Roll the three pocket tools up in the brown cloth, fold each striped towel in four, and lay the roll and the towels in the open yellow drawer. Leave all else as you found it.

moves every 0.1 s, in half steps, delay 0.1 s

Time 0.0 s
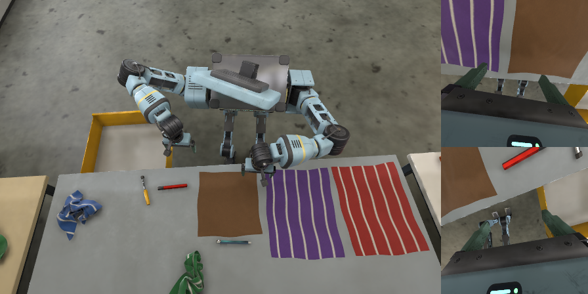C563 R446756375501600500400501508110e398693434 L531759345499600500400499509110e605718366

hold
B505500500
B518500500
B534500500
B546500500
B550500500
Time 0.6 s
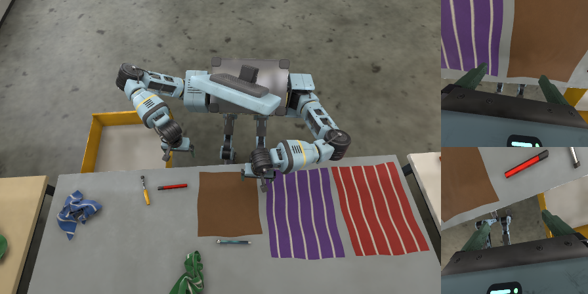C563 R445756363501600500400501508110e397693422 L530759333499600499400499509110e604718353

B546500500
B535500500
B519500500
hold
hold
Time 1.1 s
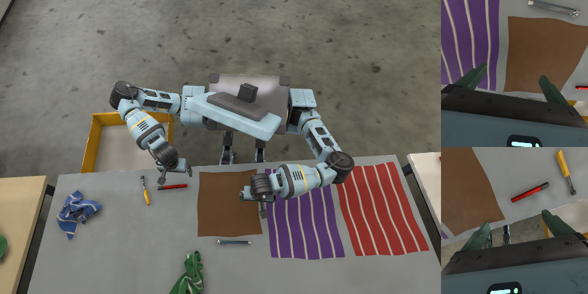C563 R443756346501600500400501508110e396693406 L529759316499600500400499509110e602718338

hold
hold
hold
hold
hold
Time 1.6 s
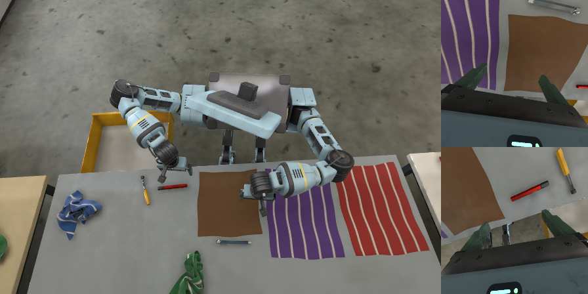C563 R444756348501600500400501508110e396693407 L529759318499600500400499509110e602718338

hold
R497500499
R494500501500504500500
R489498502498506501500
R483496503498510501500
R478496502498512501500e493502519
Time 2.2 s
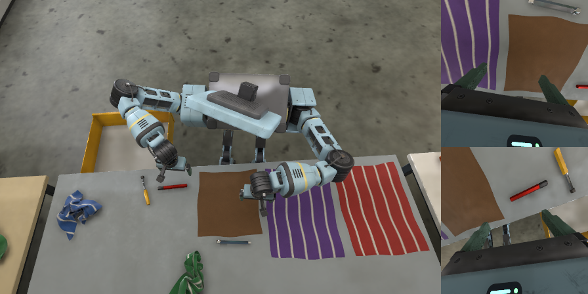C563 R442756348500600499401500511110e395693409 L529759318499600500400499509110e602718338

R472496504497516499500e493502526
R468494506497520499500e490504530
R463494509497522499500e487508532
R459494509496524500500e486510535
R457496510497526499500e484512538
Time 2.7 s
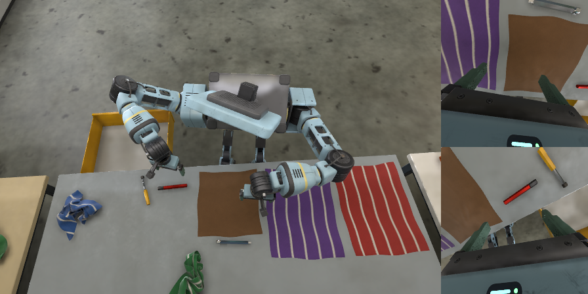C563 R434754349500600497404501528110e392695417 L529759318499600500400499509110e602718338

R456498513496528498500e484516538
R456500516496528498500e482522539
R454502517498530497500e482524542
R455506519499532494500e483528541
R456510520497532492500e482534539
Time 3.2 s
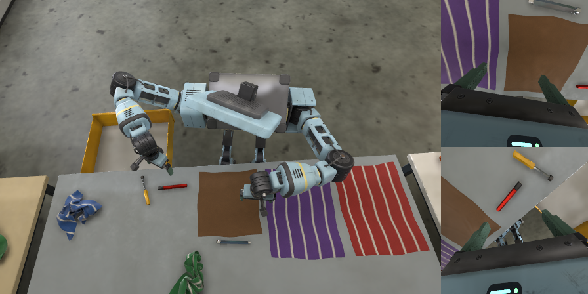C563 R422754353502600493415505553110e387701427 L529759318499600500400499509110e602718338

R459512521497532492500
R462516519499532491500
R468520517501532490500
R474524514501532490500e485542526
R480526513501530490500e485548517
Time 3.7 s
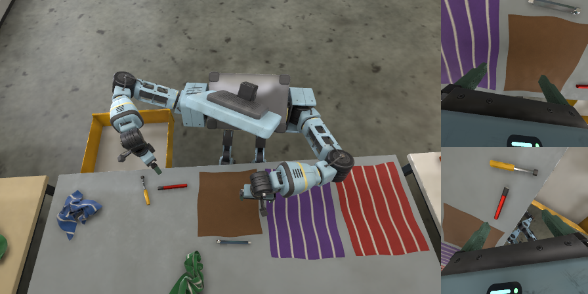C563 R412759358509599491435513575110e382713436 L529759318499600500400499509110e602718338

R485528510503528489500e484552512
R490530506505526490500e484552505
R498532504505522490500e486554500
R504532500505520490500e487552494
R508532495505520490500e489552486
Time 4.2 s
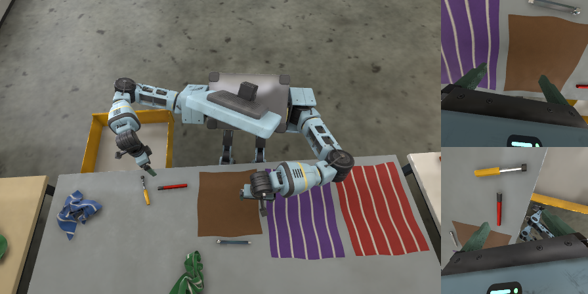C563 R410767359517598491457516589110e378727437 L529759318499600500400499509110e602718338

R511530491506518491500e490548480
R517526489506516494500e492542476
R520524487507514496500e494536471
R524522485507512496500e493532467
R523518483506510499500e497526462
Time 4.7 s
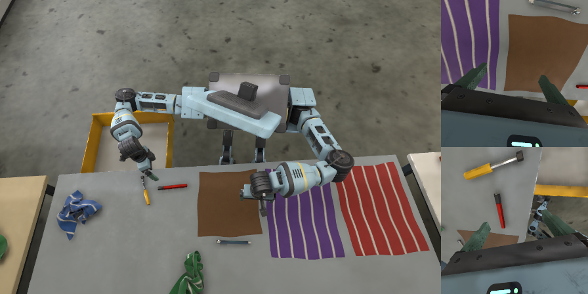C563 R414774357522597494472513595110e376738430 L529759318499600500400499509110e602718338

R524516482507508500500
R524514482507508503500
R524510482505508504500e502512461 Le498500501
R523506483506508506500e503502463 Le498500501
R520502483504506507500e501500464
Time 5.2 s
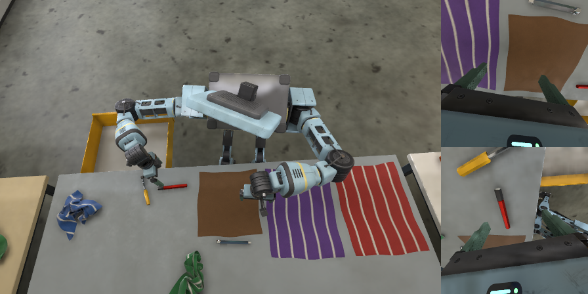C563 R421777352520598497479507598110e376743420 L529759318499600500400499509110e602718338

R518502484503506508500e503498463
R517502485504506510500e502492466
R513500487504506510500e505490466
R511498488503506508500e505492471
R510498489501504509500e503488475
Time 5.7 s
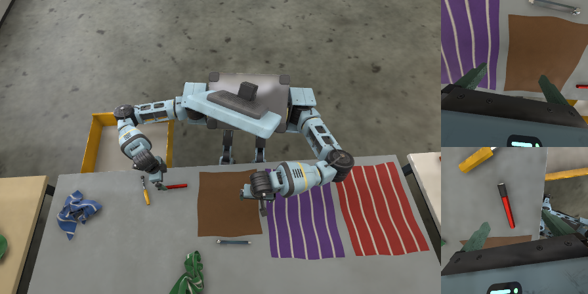C563 R425777348511599500485502599110e377741411 L529759318499600500400499509110e602718338

R508496490501504509500e503488479
R506494491501504509500e503490479
R505496492501504509500e503492482
R503496493500504507500e503490486
R502498496500502504500
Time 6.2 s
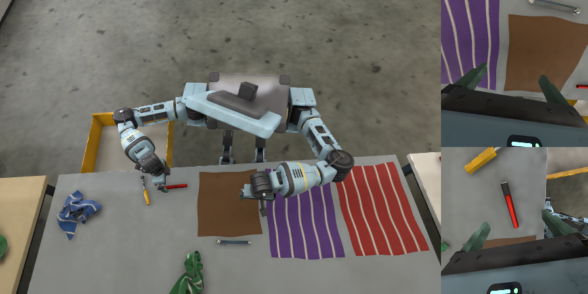C563 R427776345503600500489500599110e379738406 L529759318499600500400499509110e602717338

R502498496499502503500
R501500497499502503500
hold
hold
R500502500500500500494 L495504492499514503494
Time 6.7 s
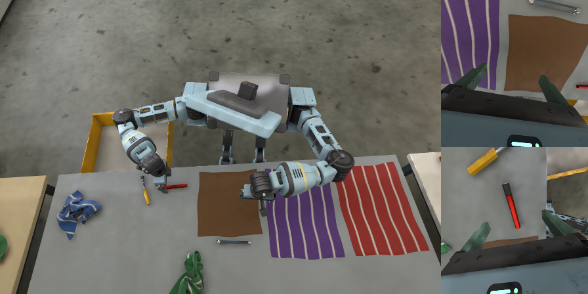C563 R427776345500600500490500600110e379738404 L529759318499600500400499509110e602717338

R502504499500500500488 L488510481496526505488
R502508499 L483514477497532507500
R502508499500500500494 L482514476497532507494
R502508499 L482514471496532505500
R502508499500498500494 L480516468496532505494
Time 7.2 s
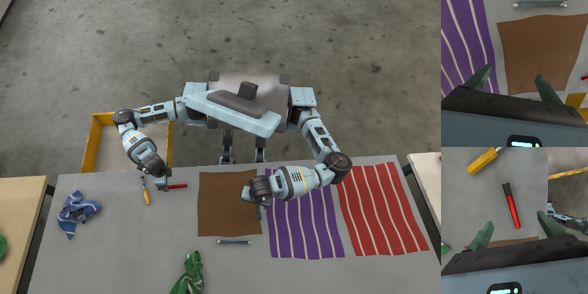C563 R427777345500600500490500600092e379738404 L526761313495600498405496530092e601721337

R502510499 L479518466497532507500
R502510499500500500494 L476518465497532507494
R502510499 L478518464495532508500
R501510497500500500493 L475520464495532508493
R502512496 L477522463496532505500
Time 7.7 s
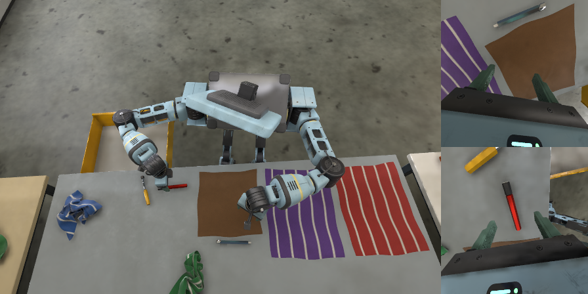C563 R428780344500600500490500599074e379739404 L519766303487599497420492560074e595727334

R502512496500500500494e501494497 L477520463496532505494e483512496
R502512499 L475522464497532507500
R502512499500500500494 L476522465497532507494
R502516499 L476524465494532506500
R502514499500500500494 L479524466494532506494
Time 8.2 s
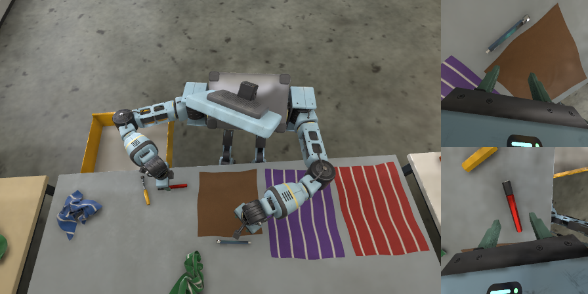C563 R428783343500600500490500599061e379739403 L512772293481598499442490581061e587732333

R502514499 L482524467497532507500
R500516500500498500495 L482524471497532507494
R500518500 L482524476494532506500
R500518500500500500497 L485524476494530506496
R500524500 L488528477494528506500
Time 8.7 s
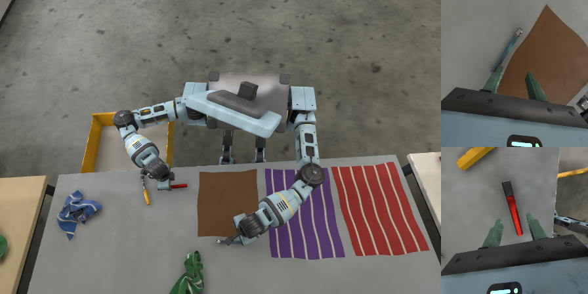C563 R429787343500600500489500599047e379740404 L507779285476597501470491595045e579737333

R500530500 L489534479493526504495
R498536501 L490538480490524504500
R498536501501500502495 L490536480490524504495
R500534500 L490532485492524505500
R500528500 L491526486492522505500
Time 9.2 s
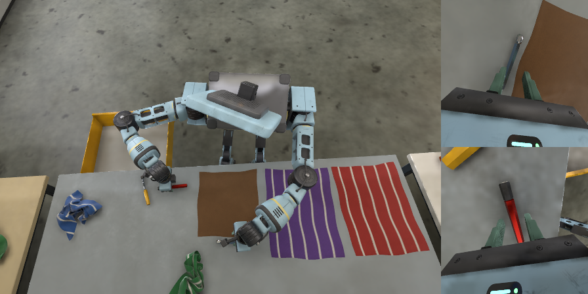C563 R429796343500600501489499599042e379742403 L504788280472596501493497600035e574743333

R500516500 L497516492495514503500
hold
hold
hold
hold
R500500500500500500497 L497508499
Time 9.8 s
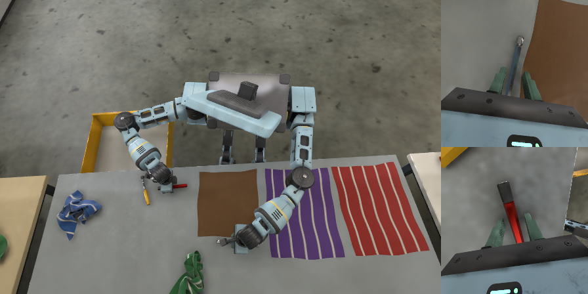C563 R429799343500600501489499599042e379743403 L504791278470595501502500600035e573744333

R500500500500500500496 L497518499
L497528499
R501502502 L497530499500500500497
L497528499
L497520499
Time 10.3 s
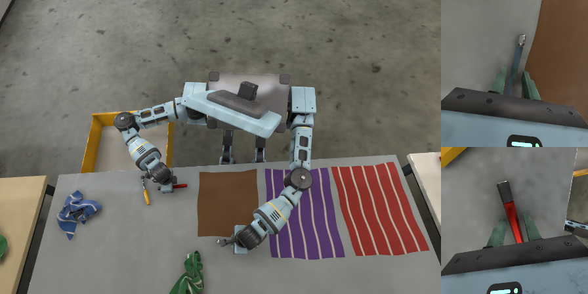C563 R429799343500600501489499599038e379743403 L503797278470595501502500600032e572748334

R498500501500500500497 L500510500
R498500501500500500497
R500500500
R500500500500500500489 L500502500500500500490
hold
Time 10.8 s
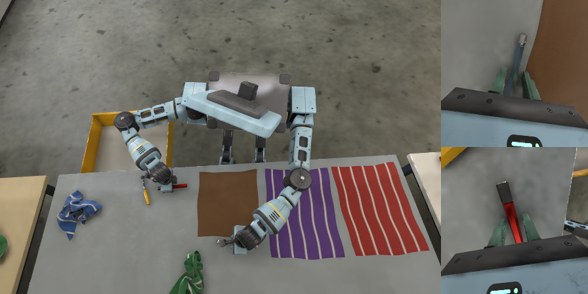C563 R429799344500600501489499599024e379743404 L503798278470595501502500600028e572748334

hold
hold
R499500498500500500488 L500502500500500500489
hold
hold
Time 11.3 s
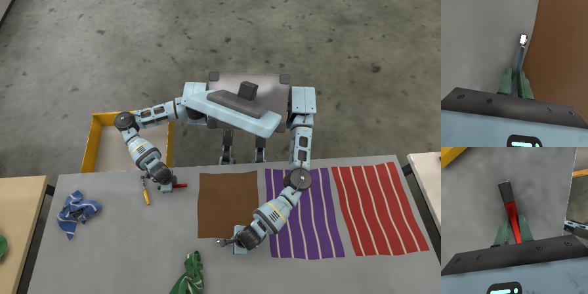C563 R428799343500600501489499599019e379743404 L503798278470595501502500600013e572748334

hold
R502500499500500500491 L500502500500500500493
L500502500500500500493
L499502498500500500494
hold
hold
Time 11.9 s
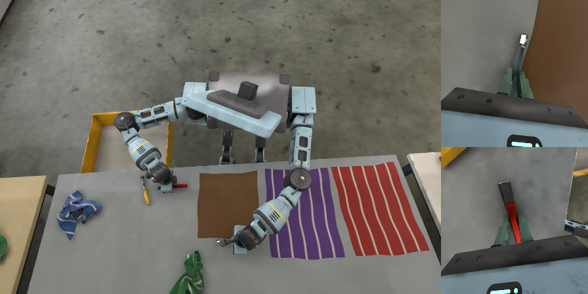C563 R429799343500600501489499599018e379743404 L503798278470595501502500600013e572748334

hold
hold
R504478500 L504480500e510482496
R509458499e500484496 L508458502
R514450496 L512444504
R516452495500498500500 L513448506500498500500
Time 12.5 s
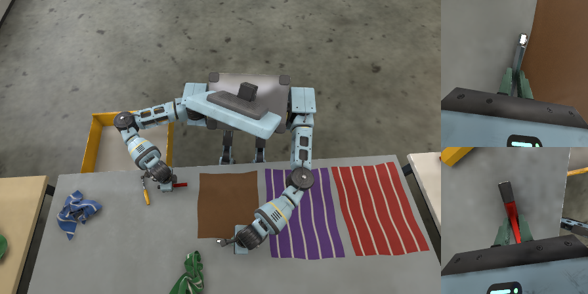C563 R430792343499600500489500599018e379741402 L504791279470595501502500600013e575744333

R520468494499488498500 L519464507502488499500
R526482493499476498500 L525478510504476500500
R532490491500468500500 L536486515504470500500
R539490490500466500500 L545490519504470500500
R545490488500468500500 L554490523506470499500
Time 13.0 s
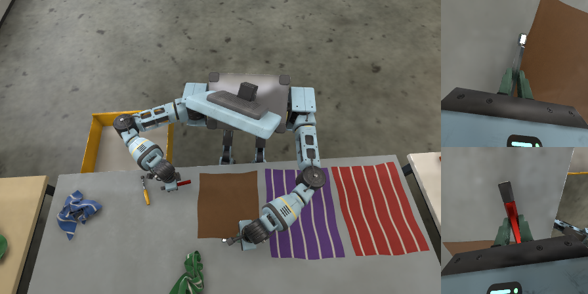C563 R438787341500600500468500595018e382739396 L512785282471596497481497598013e587741332

R549492488500468500500 L559490527506468499500
R553494486500466500500 L564490531504468500500e580490511
R555494487500466500500 L568492533504468500500e581490516
R559494484500468500500 L568494533507468500500e579492521
R561496485499468498500 L566496534507468500500
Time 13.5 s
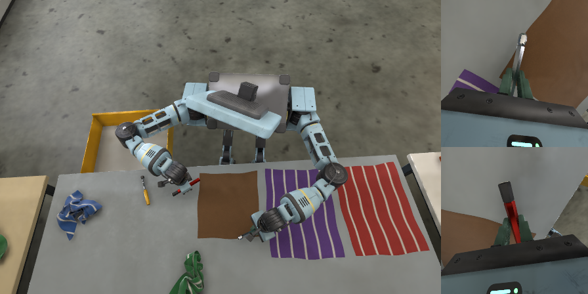C563 R452785338499600500440500580018e389737382 L530782290473596493453493588013e609740336

R561498485499466498500 L563496533506470499500
R560498486500466500500 L562494534506470499500
R557498485500468500500e540488454 L556496533506468499500
R557498485500468500500e539488457 L550498530504468500500
R555498487499468498500 L539500528503468498500
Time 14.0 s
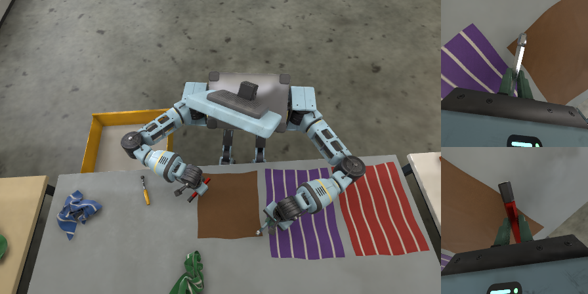C563 R468784334500600500419500558018e399735369 L545781299476597490429490570013e625738343

R554502488500470500500 L533502526502468496500
R557500485500474500500 L527496523498468497500
R561506488500474500500 L528500525496468498500
R564508486499474498500 L526502526495468496500
R566510485499476498500 L526502526495468496500e522488517
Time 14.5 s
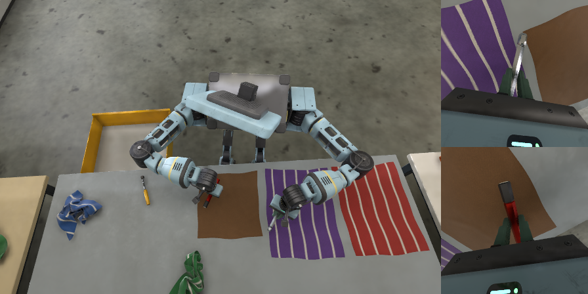C563 R484785331500600500406500535018e411736358 L553782306483597482411493546013e633738347

R564514486500476500500 L523502526495468496500
R561516488500474500500 L522502524495468496500
R555516489500474500500 L521502522495468496500
R549516488499476498500 L516500518495468496500
R540518492499476498500e539502483 L514502515495468496500
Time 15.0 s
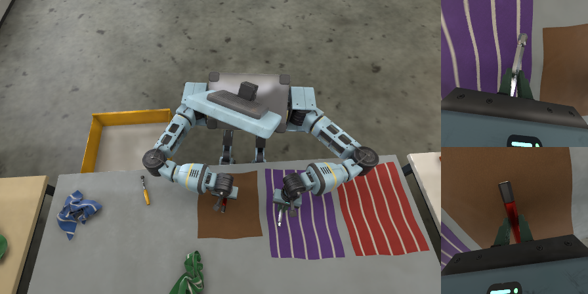C563 R500789328500600500401500512018e425739350 L559782312493596474401497517013e636736350

R529518494500476500500 L512502511495470496500
R517516497500482500500 L509500506495476496500
R506518499500488500500 L504500502498484497500
R500522500 L500500500499492498500
R500524500500498500500
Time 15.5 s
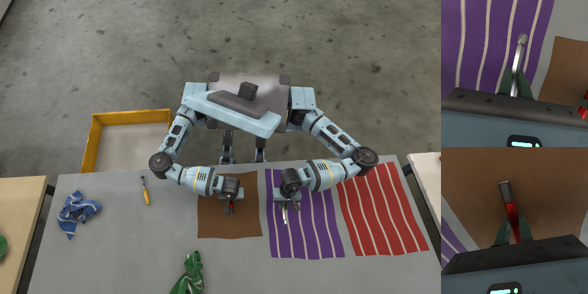C563 R504795327500600500400500498018e429741349 L561783314501595470400500498013e635736350

R500522500
R500518500
R498510501
hold
hold
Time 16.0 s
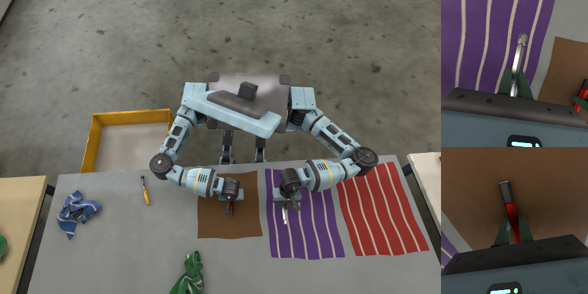C563 R504798327500600500400500497018e429743349 L561783313501595470400500498013e635736350

hold
R500500500500500500505
hold
R500500500500500500511
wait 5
R498484501500500500503
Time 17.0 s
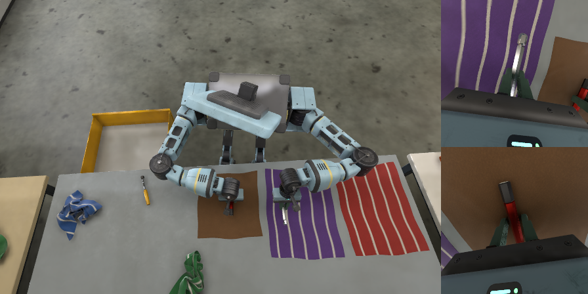C563 R504798327500600500400500497029e429743349 L561783313501595470400500498013e635736350

R497466499
R494456499
R491456501
R487464501500498500500 L498500501
R481476503500496500503 L496500500
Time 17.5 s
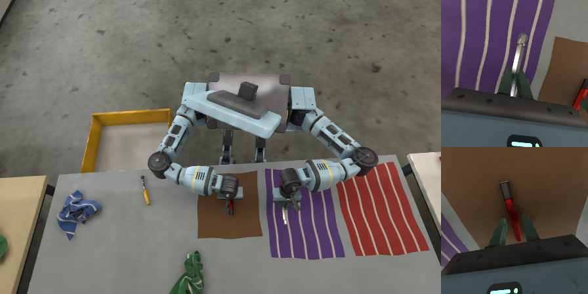C563 R503789327500600500400500497032e427738349 L561783313501595470400500498013e635736349

R466484502500494500500 L488500503
R448486504500494500500e454490521 L480502506e486492492
R432488508500494500500e442488532 L470502509
R418490509500492500503 L462502512
R407492509500492500500 L459504514
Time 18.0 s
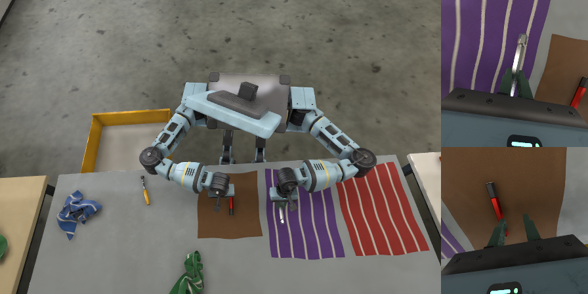C563 R489785328500600500400500492038e414736357 L556783315501595470400500498013e630734346

R399494512502492499500 L455506514
R394492512502492499500 L452504514
R393494510500494500503 L452504514
R396496511500494500500e438498570 L452504514
R400498511501492502500 L454506513
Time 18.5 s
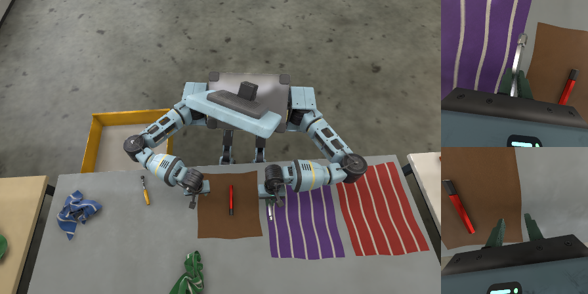C563 R462783330501600500401500485041e394738374 L544784319501595470400500498013e619735340

R405500510501492502500 L456506513e459496483
R407502509500494500500 L457504510e460496485
R402504509500494500500 L455506512e455496485
R396506511498492501500 L451508512
R391510511498492501500 L449508513
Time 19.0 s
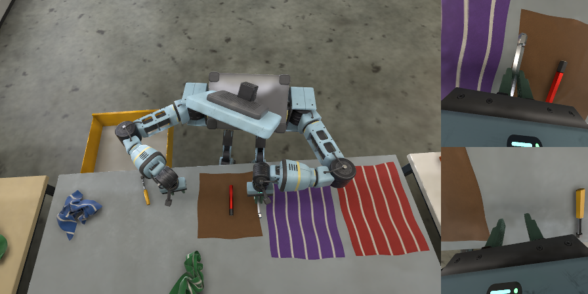C563 R435784333500600500402500478041e383740393 L531786322501596470400500498013e607734336

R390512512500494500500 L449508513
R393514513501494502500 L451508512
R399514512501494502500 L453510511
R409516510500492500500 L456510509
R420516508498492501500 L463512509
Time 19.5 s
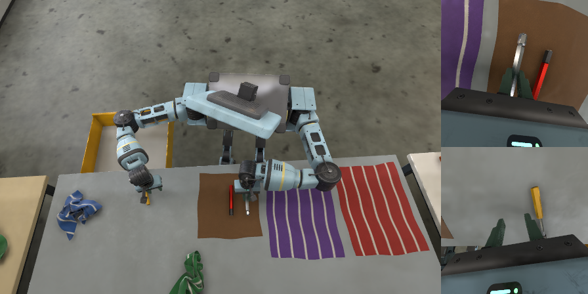C563 R407787335500600500404500472041e378742408 L518789325501596471400500498013e593736333

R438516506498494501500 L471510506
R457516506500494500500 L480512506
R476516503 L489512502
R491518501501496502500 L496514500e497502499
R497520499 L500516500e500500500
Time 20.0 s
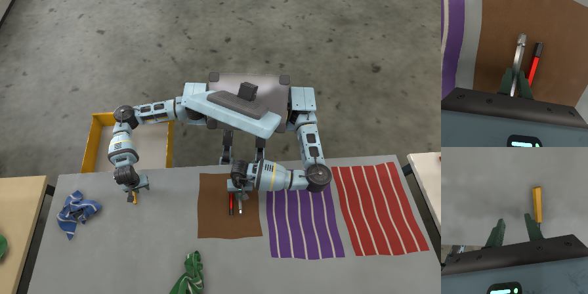C563 R394792336501600500406501467041e377743413 L512792327501596471400500498013e588737333

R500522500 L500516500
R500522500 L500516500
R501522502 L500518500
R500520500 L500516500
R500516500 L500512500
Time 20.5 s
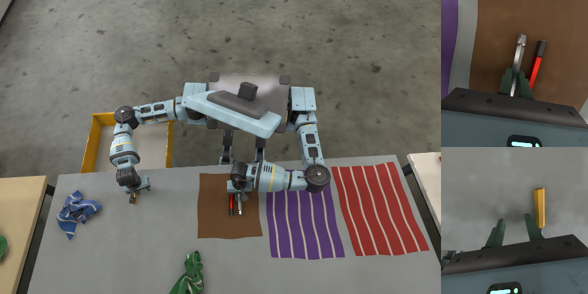C563 R394797336500600500406500466041e377744413 L512797327501596471400500498013e588740332

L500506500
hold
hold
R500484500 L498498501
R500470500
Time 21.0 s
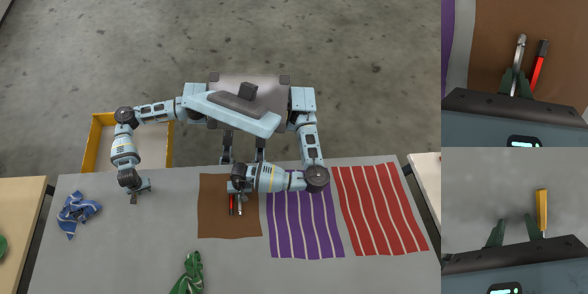C563 R394799336500600500406500466041e377744413 L512798327501596471400500498013e588740332

R498462501 L496496500
R496466500 L494496499
R484476501 L494498499
R471490499 L496500500
R456496502e497494507 L496502500
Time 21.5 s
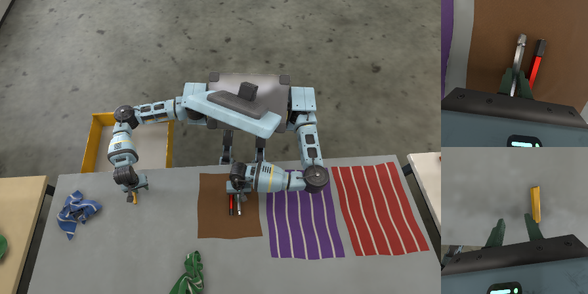C563 R392791337500600500406500466041e377743413 L511797327501596471400500498013e587740332

R450498503e497492511 L496504500
R454498503
R466500502 L498502501500500500507
R482500502
R493502500 L500500500500500500510
